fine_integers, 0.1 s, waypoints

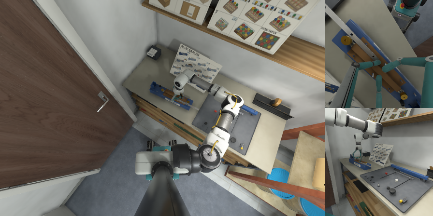R 530 -146 73, 0 0 -100, 20 98 0, 8, tips 0 0 200, 14 8 146, -13 8 146. Base. Camera 45 -9 1103, 36 -1 -93, -3 -100 0
53018,-14558,7340,3179,31251,26,834,0,22,19971,1374,783,14566,-1344,806,14575,0,0,0

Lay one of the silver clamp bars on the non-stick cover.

52699,-15211,10945,3138,31241,21,849,0,13,19993,1352,783,14628,-1367,825,14623,2,30,-5
